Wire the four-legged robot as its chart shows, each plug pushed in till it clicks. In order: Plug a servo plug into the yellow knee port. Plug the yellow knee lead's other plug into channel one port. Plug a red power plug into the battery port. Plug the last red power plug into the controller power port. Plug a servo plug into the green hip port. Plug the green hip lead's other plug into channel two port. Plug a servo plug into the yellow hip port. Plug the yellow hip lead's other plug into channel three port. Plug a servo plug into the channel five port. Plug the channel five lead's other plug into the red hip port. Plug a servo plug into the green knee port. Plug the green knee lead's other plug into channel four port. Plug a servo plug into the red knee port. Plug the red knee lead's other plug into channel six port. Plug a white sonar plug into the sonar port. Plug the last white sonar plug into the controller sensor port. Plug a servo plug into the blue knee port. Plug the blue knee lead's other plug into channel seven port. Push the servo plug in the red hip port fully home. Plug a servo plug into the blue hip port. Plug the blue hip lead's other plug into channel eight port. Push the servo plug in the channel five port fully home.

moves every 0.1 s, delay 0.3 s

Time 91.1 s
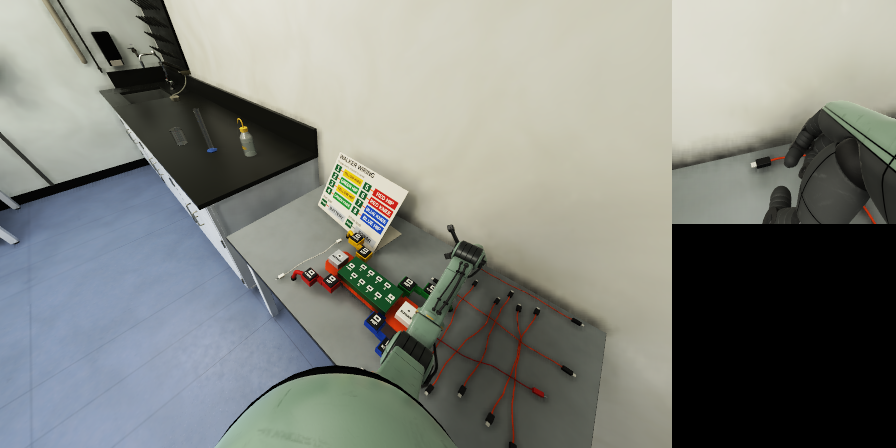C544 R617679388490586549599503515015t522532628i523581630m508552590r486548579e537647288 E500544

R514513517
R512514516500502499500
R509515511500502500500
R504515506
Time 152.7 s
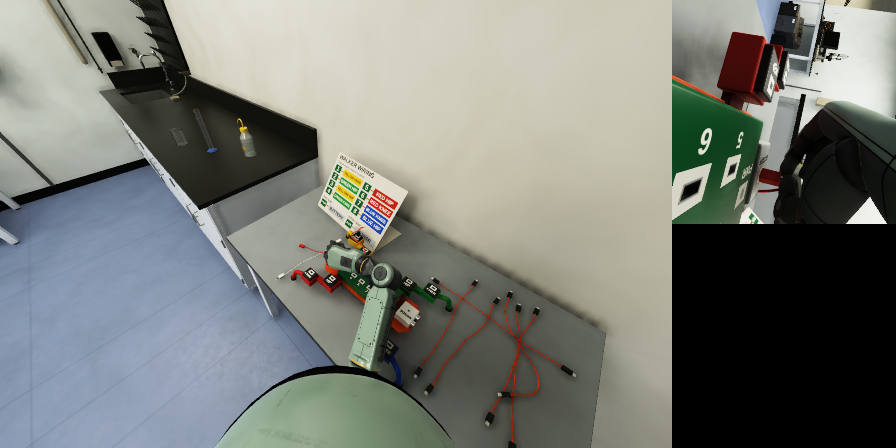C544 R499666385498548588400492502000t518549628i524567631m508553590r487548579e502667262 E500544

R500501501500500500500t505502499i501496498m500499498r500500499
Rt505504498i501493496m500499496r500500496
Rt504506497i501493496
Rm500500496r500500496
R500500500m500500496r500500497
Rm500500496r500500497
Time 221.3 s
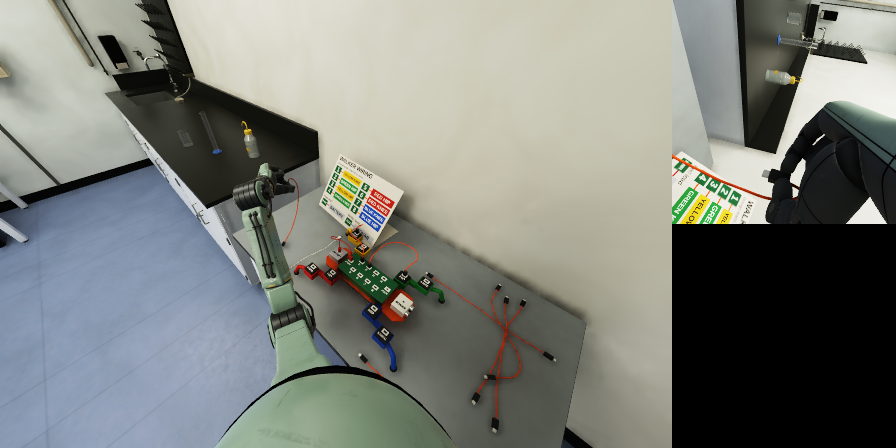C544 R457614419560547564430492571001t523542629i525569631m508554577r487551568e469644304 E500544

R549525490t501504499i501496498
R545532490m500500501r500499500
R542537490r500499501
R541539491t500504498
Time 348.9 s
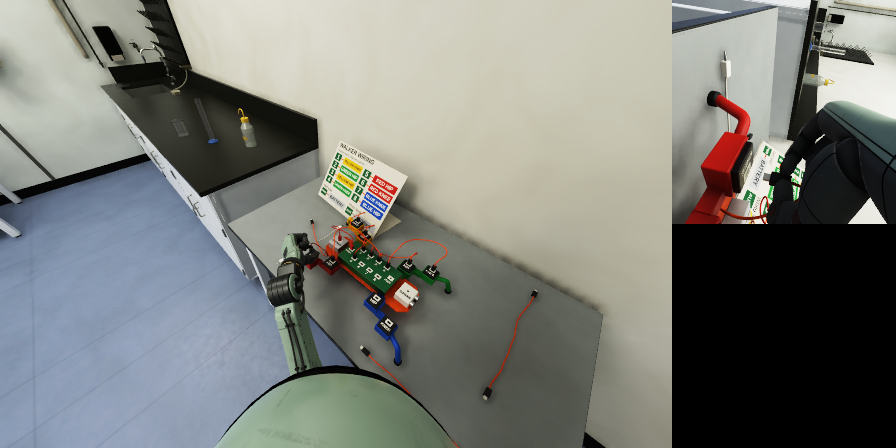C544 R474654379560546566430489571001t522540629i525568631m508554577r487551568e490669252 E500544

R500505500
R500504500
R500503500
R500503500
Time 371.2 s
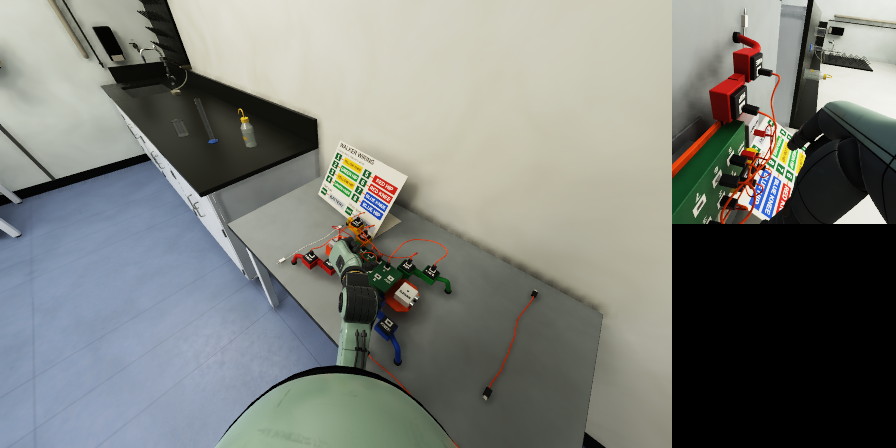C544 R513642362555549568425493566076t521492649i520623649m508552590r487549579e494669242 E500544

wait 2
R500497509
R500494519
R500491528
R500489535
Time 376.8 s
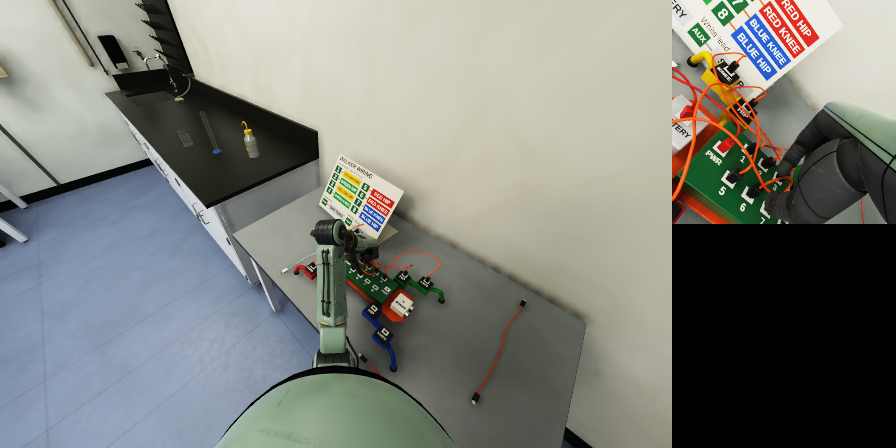C544 R519665368514598485572500570010t520535649i521577650m507552590r487549579e493660284 E500544

R500507502
R501513503
R501515502
R500513501
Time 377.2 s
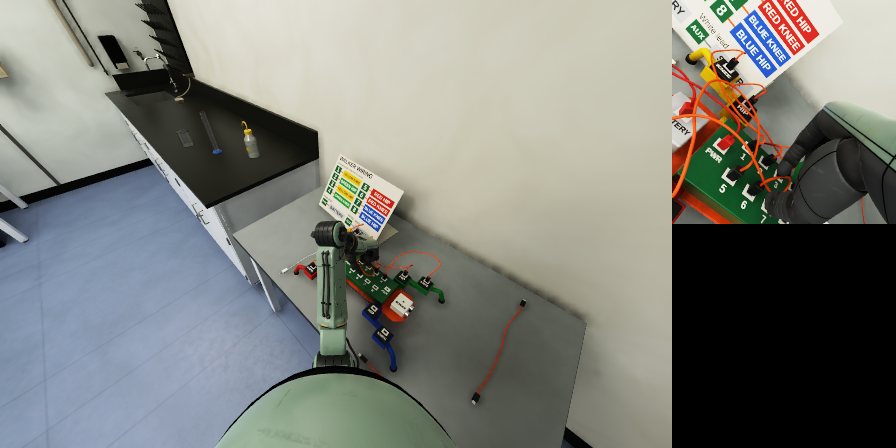C544 R519666368514598486572500570010t520535649i521577650m507552590r487549579e493660283 E500544

R500511500i500501500
R500509500
R500506500
R500503500
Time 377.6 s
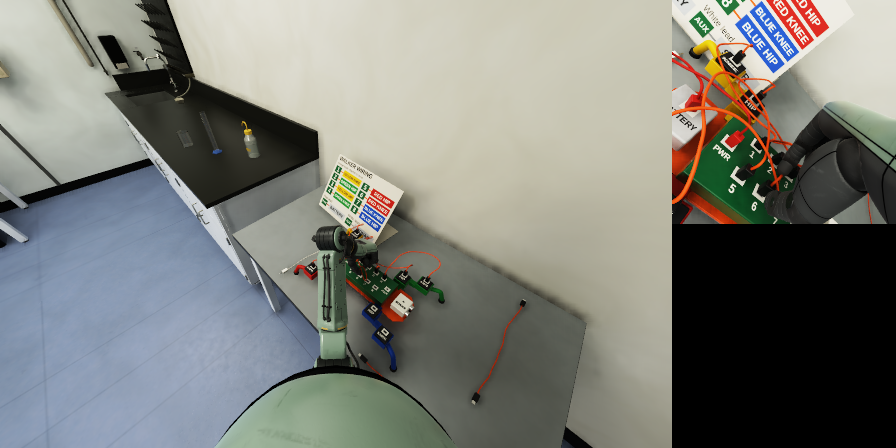C544 R519672369514598485572500570010t520535649i521577650m507552590r487549579e493661281 E500544

R500501500
hold
R500500500
hold
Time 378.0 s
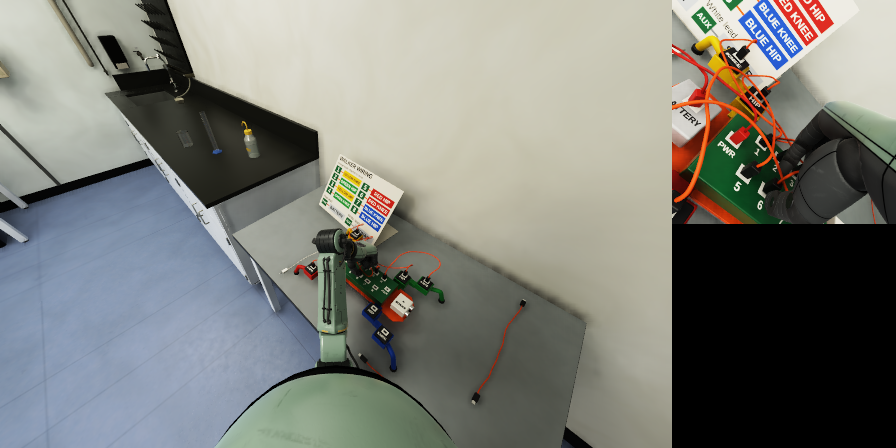C544 R519674369514598485572500570010t520535649i521577650m507552590r487549579e493662279 E500544

Rt500502500i500498500
Rt500505500i501495500
Ri501495500
Rt500505500i501494500
Rt500499500i500495500
Rt500499500i500495500
Ri500494500
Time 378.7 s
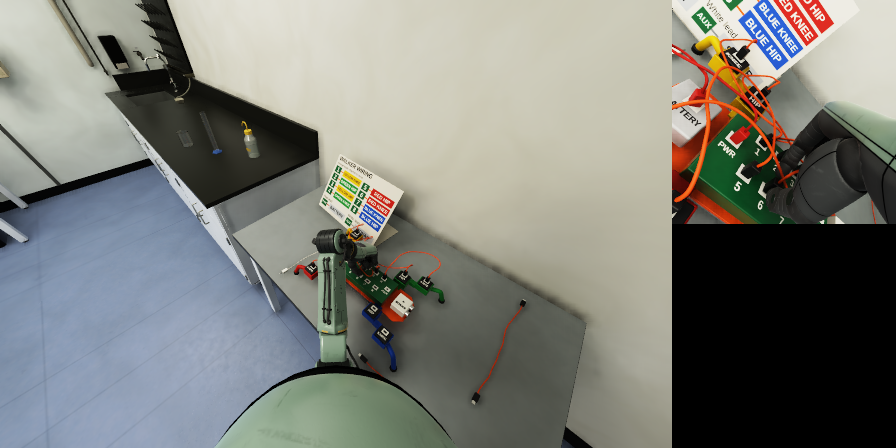C544 R519674369514598485572500570004t519539649i522573650m507552590r487549579e494662279 E500544

Ri501494500
Rt500503499i500497499
Rt501512497i502490496m501500498r500500499
Rt502521494i503483492m501500496r500500496
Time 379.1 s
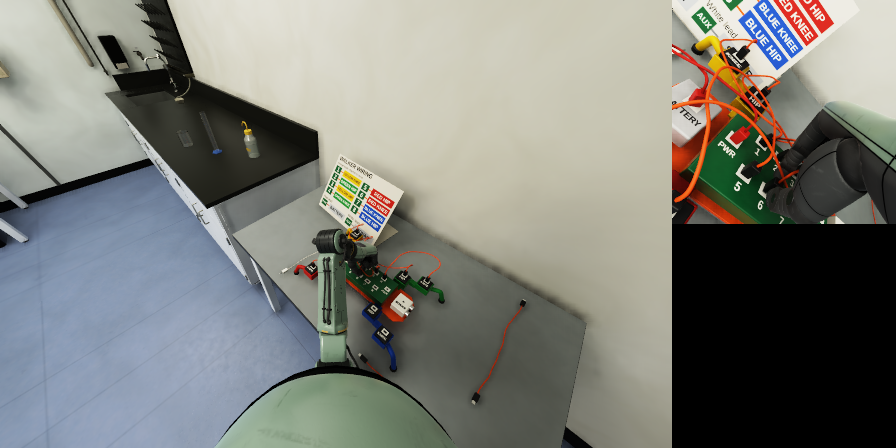C544 R519674369514598485572500570001t519538649i522566651m507552590r487549579e494662279 E500544

Rt502524492i504479490
Rm500500496r500500496
Ri504478491m500500496r500500497
Rm500500496r500500497
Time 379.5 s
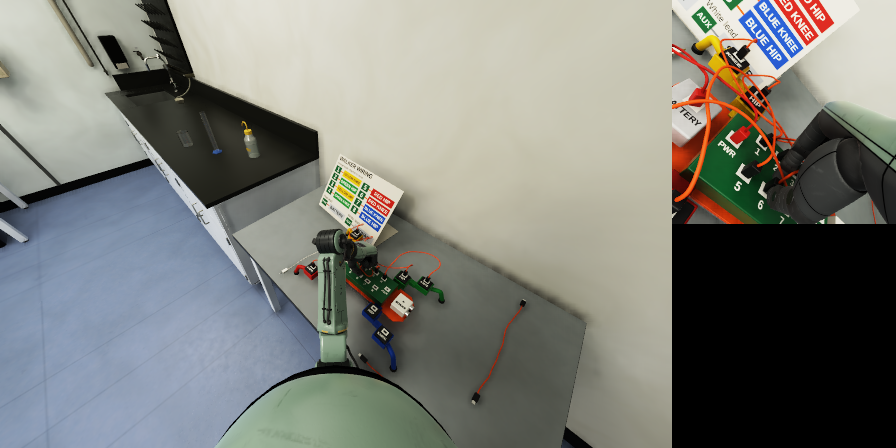C544 R519674369514598485572500570000t519541648i522564650m508552587r487549577e494662279 E500544

Rm500500496r500501497
hold
Rt503522492m500500496r500501497
hold
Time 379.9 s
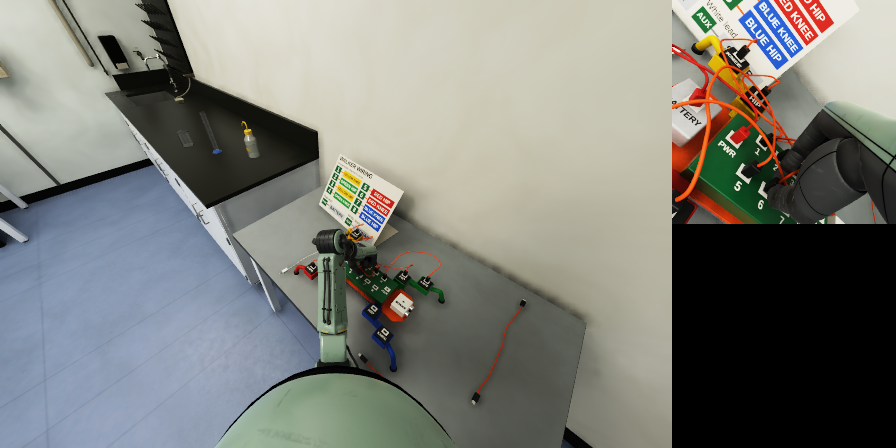C544 R519674369514598485572500570000t519541648i522564650m508552582r487549573e494662279 E500544

Rm500501497r500501497
hold
hold
hold
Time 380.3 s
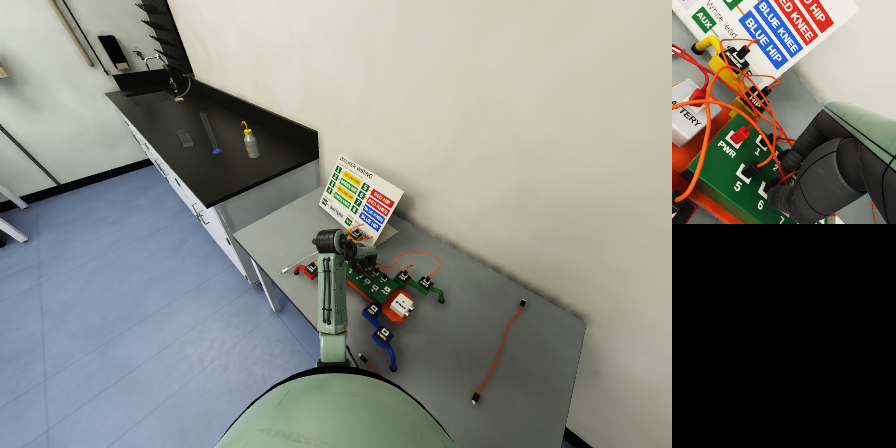C544 R519674369514598485572500570000t519541648i522564650m508552578r487550569e494662279 E500544

R500500499
R500500498
R500500498
R499501498
R499503499
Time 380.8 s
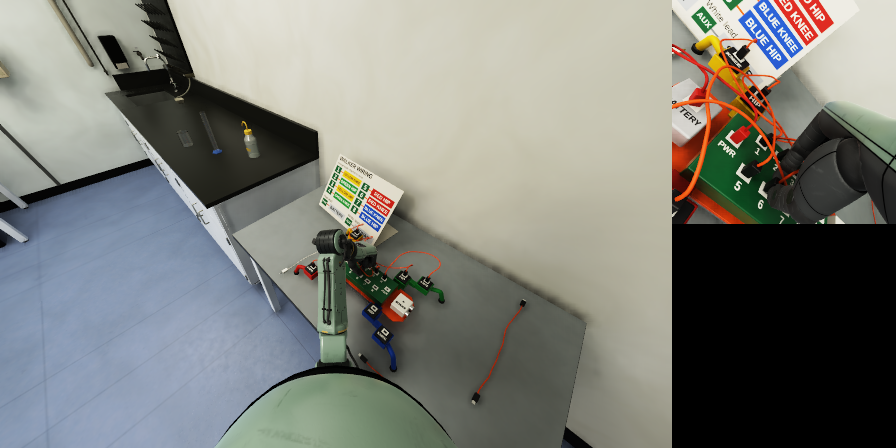C544 R519674368514598486572500570000t519542648i522564650m508553577r487551568e494662279 E500544

R500504499
R500505499
R500507499
R500508499
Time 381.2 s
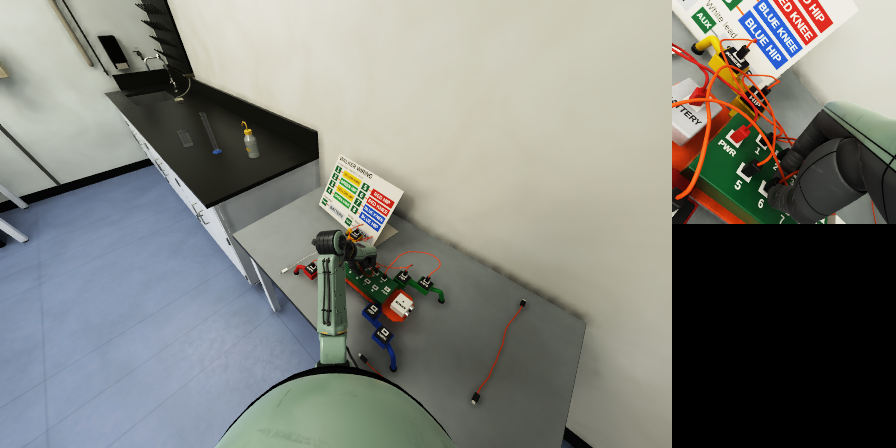C544 R519674368515598486572499570000t519542648i522564650m508553577r487551568e493662279 E500544

hold
hold
R500508499
hold
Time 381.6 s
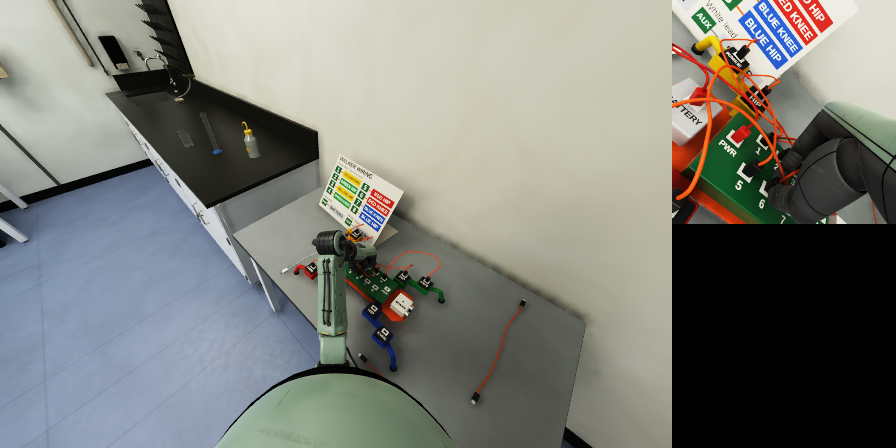C544 R519675369515598486572499570000t519542648i522564650m508553577r487551568e494662279 E500544

R499508499
hold
R500508499
hold
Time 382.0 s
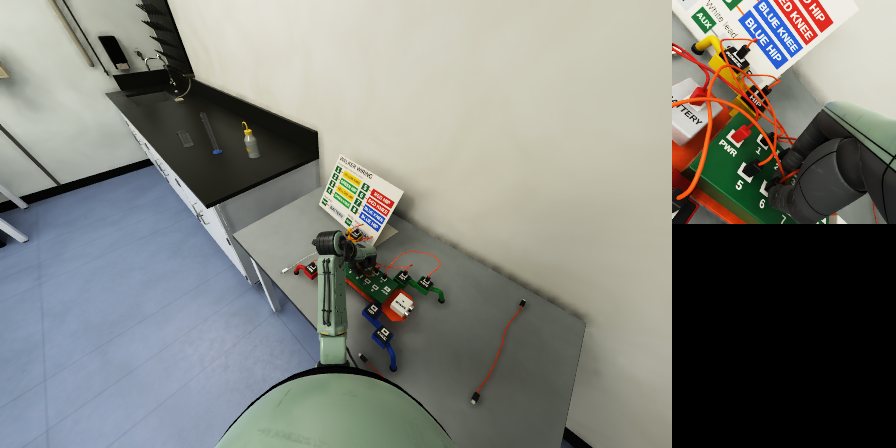C544 R519675369514598486572499570000t519542648i522564650m508553577r487551568e494662279 E500544

hold
R500509499
R500510499
hold
hold
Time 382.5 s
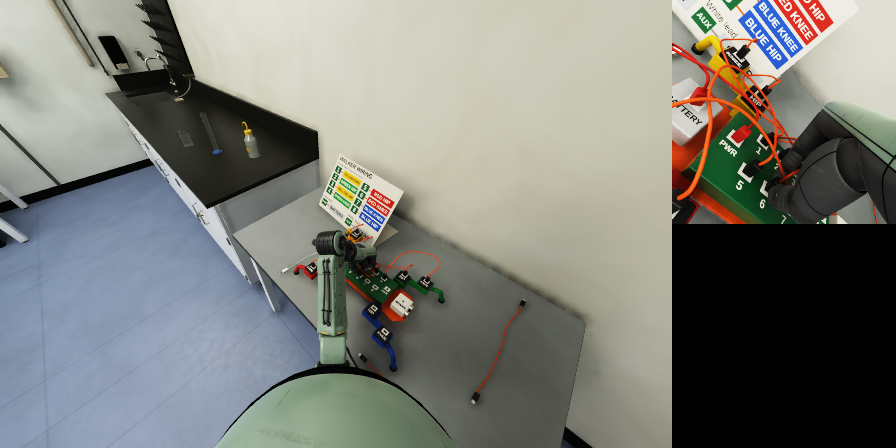C544 R519675369515598486572499570000t519542648i522564650m508553577r487551568e494662279 E500544

R499508498
R499506497
R499506497
hold
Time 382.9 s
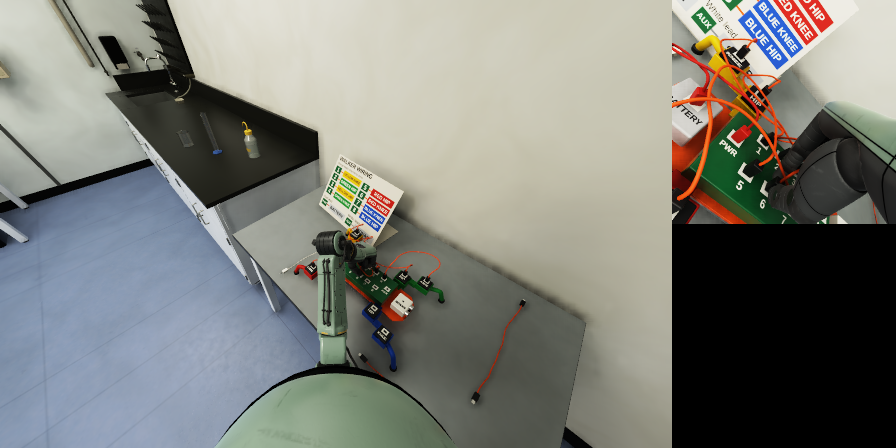C544 R519675369514598486572499570000t519542648i522564650m508553577r487551568e494662279 E500544

R498507497
R498508497
R499509497
hold
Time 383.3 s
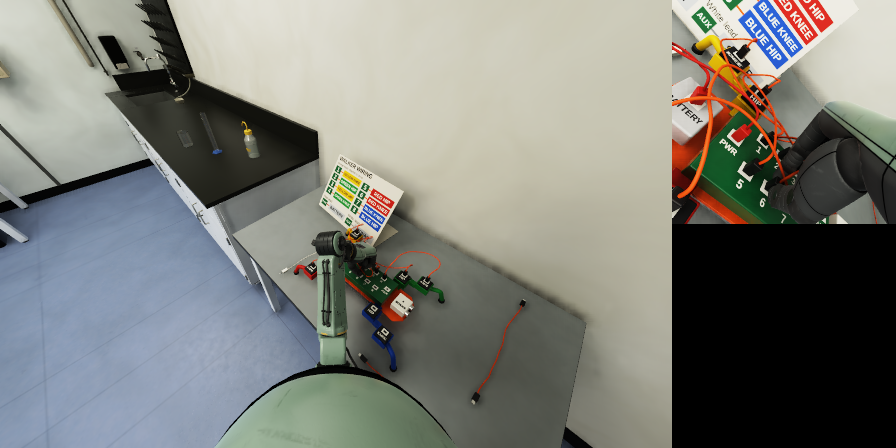C544 R519675368515598486572499570000t519542648i522565650m508553577r487551568e493662278 E500544

R499509498
hold
hold
R499504500t502516495i503483493m500501499r500501500
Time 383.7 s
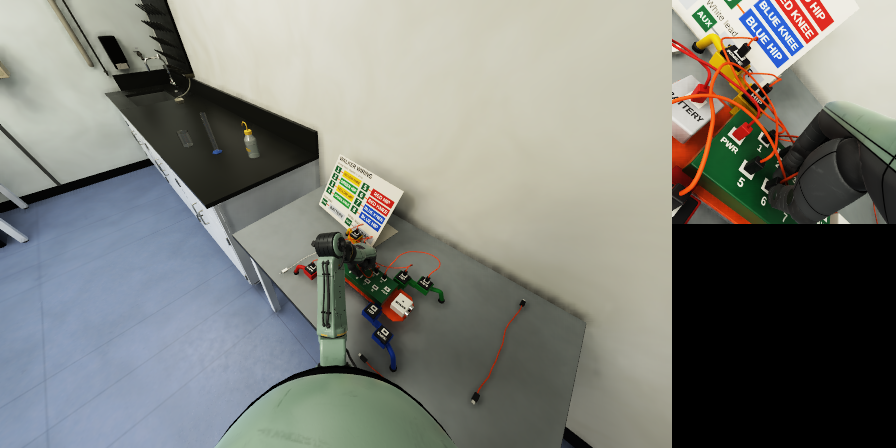C544 R519676368515598487572499570000t519542648i522565650m508553577r487551568e493663278 E500544

R500500501t501506498i501494498m500500499
R500500501t500499500i500501500m500499500r500499500
R500499500m500499501r500499500
R500490500i500501500
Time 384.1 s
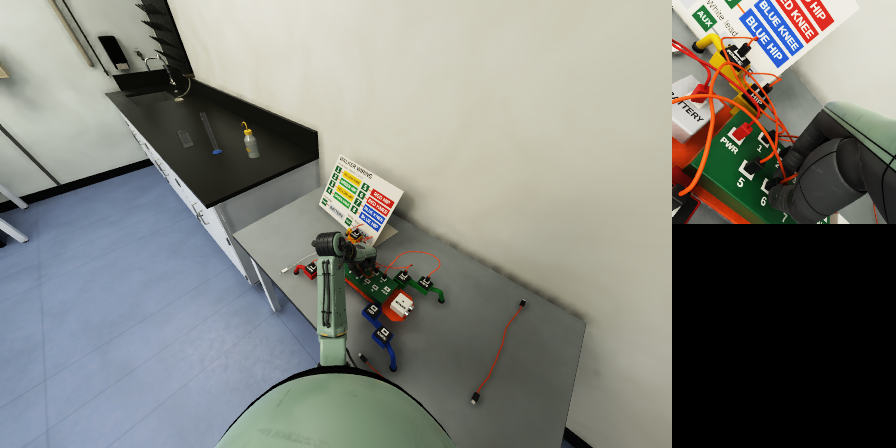C544 R519675368515598486572499570000t518542648i522565650m508554576r487551568e493663278 E500544

R500479500t501500500i500501500
R500467500503499498500t500498500i499502500
R500460500507500497500t500494500i499508500m500500502r500499503
R500463501513508499500t501493500i499511499m500497505r500499506
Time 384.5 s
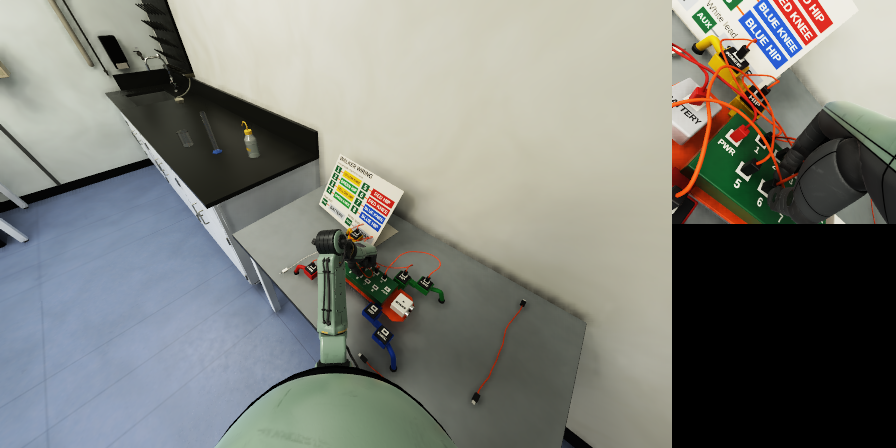C544 R519672368514598486571500570001t518540648i522567651m508553577r487550568e493662279 E500544

R501471502517517501500t501496500i499508499m500499508r500498507
R501477504518521503500m500500505r500499507
R501480506519521503500t500501500m500500503r500499506
R502483507519521503500m500500503r500500504
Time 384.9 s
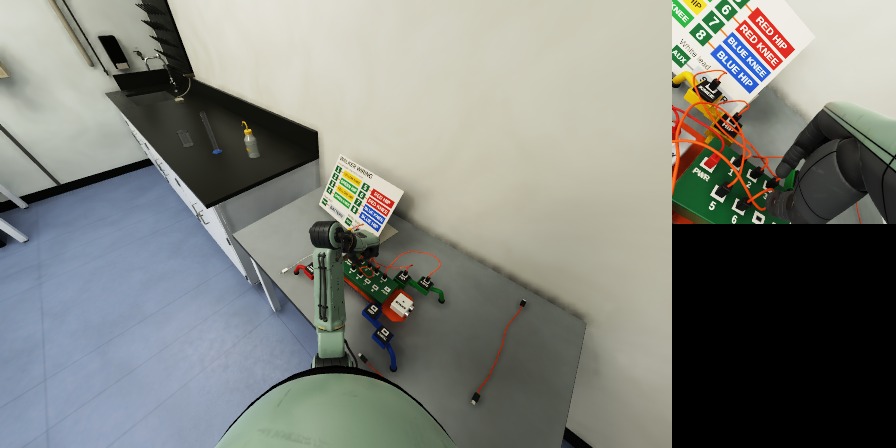C544 R519657369516599499577488563009t519534648i521575650m508551580r487549572e493660283 E500544

R502485507519521504500
R502486508519521505500m500500503
R502487510519521505500m499501503
R501488512519521505500
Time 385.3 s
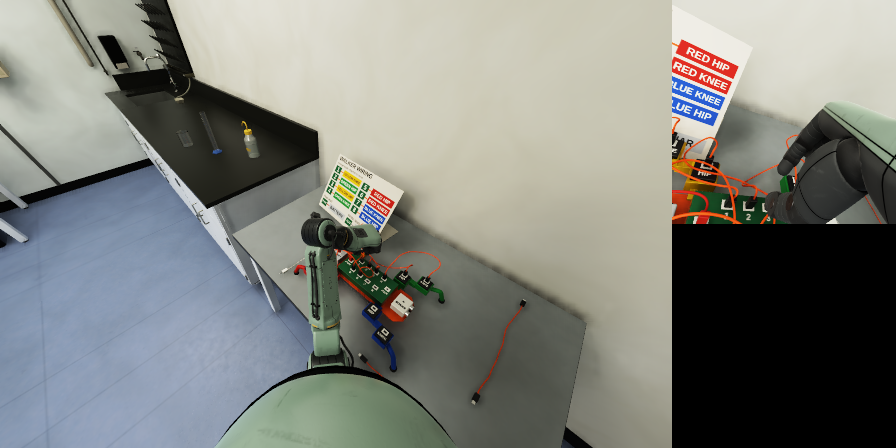C544 R520648373514596523593479530010t519535648i521577650m508551586r487548579e490660284 E500544

R501489512519520505500
R502490512519520504500
R503490514520520504500
R503490515520520504500
